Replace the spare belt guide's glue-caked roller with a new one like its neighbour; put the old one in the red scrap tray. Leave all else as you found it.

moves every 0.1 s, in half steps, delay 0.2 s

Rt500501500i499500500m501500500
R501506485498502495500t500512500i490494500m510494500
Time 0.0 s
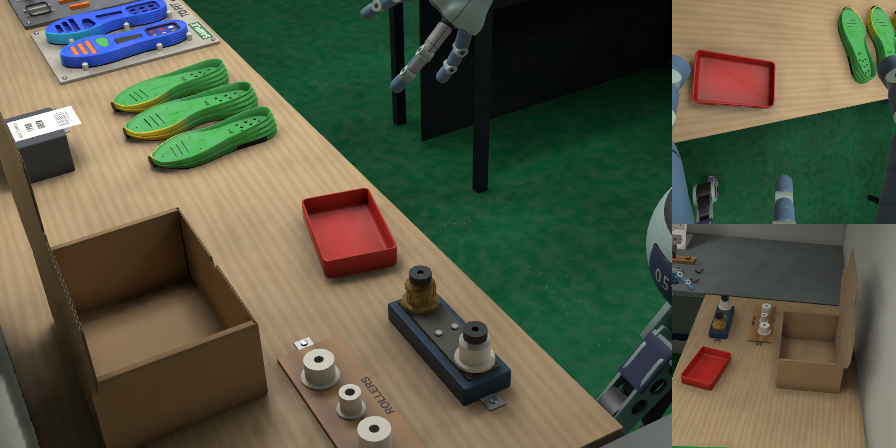C536 R513651559432573509513500599142t500418647i571541647m429541647e634572532

R501514464496506488500
R498524442493508478500t500511499i491495499m509495499
R498532425491512471500t500507499i491495499m509495499
R500536415492514469500t500506500i490495500m510495500
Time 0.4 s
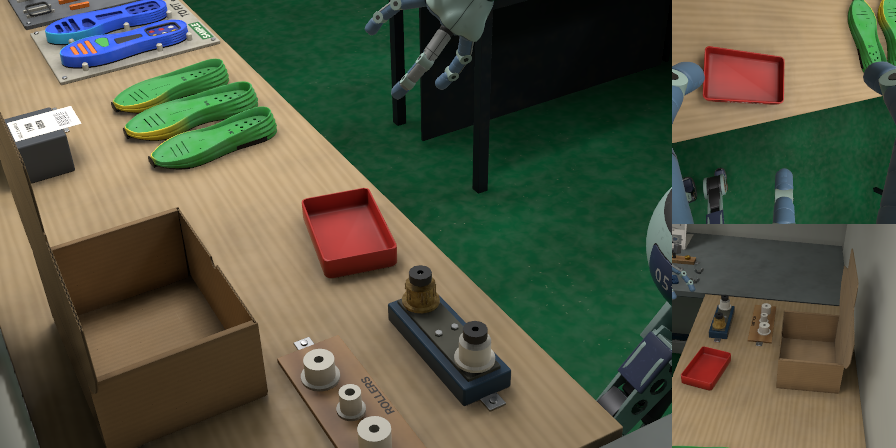C536 R513655552439579509517501599124t500430647i561535647m439535647e631572535

R499538410490514469500t500505500i490494500m510494500
R499542410489514466500t500506500i489494500m511494500
R499544412489514466500t500507500i490494500m510494500
R499546410488514468500t500508500i490494500m510494500
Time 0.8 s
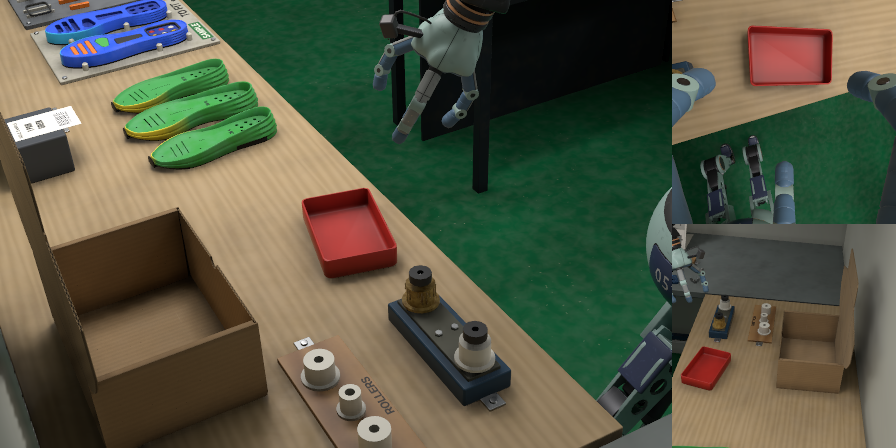C536 R514664533461592509528502596101t500438647i549529647m451529647e618573536

R499548410488514468500t500508500i490494500m510494500
R498548414488512468500t500508500i490494500m510494500
R498548418490512471500t500509500i490494500m510494500
R500540432490510475500t500510500i491495500m509495500
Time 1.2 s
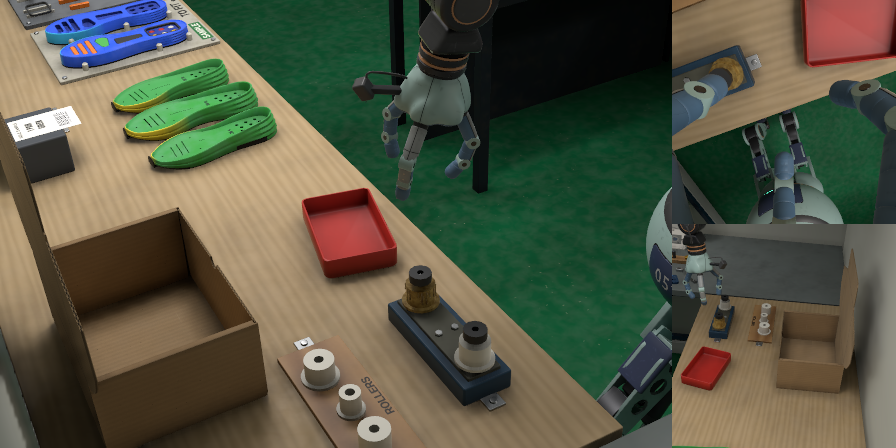C536 R514673515482598506537501593080t500446646i539523647m461523647e605576533

R500528449492506482500t500512500i496497500m504497500
R500516472495504490500t500512500i497498500m503498500
R500508489t500501500m502499500
Rt500511497i482490494m518490494
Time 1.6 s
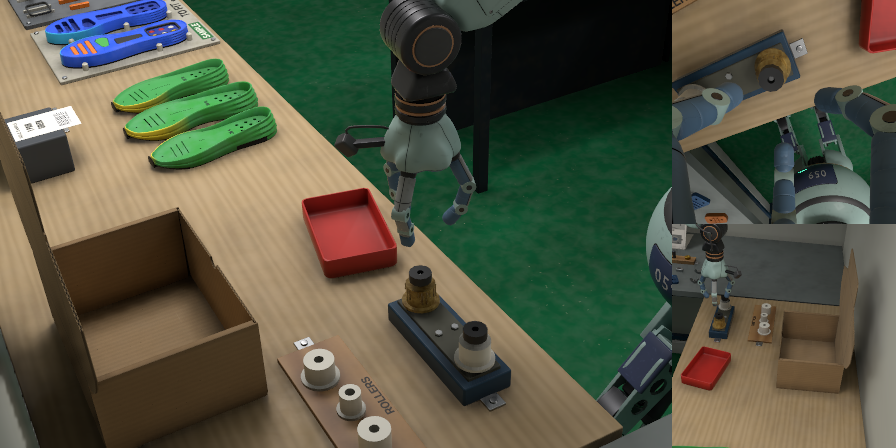C536 R515681501499600501543500590058t500459647i530517647m470517647e591582527

Rt500505500i499500500m501500500
Rt500515496i485491494m515492494
R499506497500496500500t500502501i505503502m495503502
R498518495500488500500t500502500i497498500m503498500
